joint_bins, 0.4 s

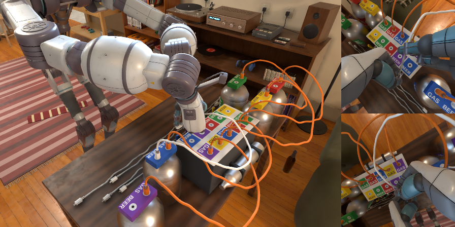R joints 109 18 -87 41 108 -84 84, 931 -57 291, -32 79 -52, 32 -43 -85, 0, tips 21 49 153, 24 70 155, 9 55 84. L joints 93 14 -66 72 57 -94 121, 858 -74 221, -5 -56 -83, -38 -76 53, 0, tips 20 -43 152, 24 -72 154, 9 -54 85. Torso joints 479. Base. Camera 1249 -584 781, -51 59 -63, 76 65 -1

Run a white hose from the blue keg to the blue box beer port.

128 128 128 128 128 128 128 21 127 123 128 127 132 128 128 128 131 128 128 128 128 128 128 128 0 128 128 128 128 128 128 128 128 124 128 128 128 128
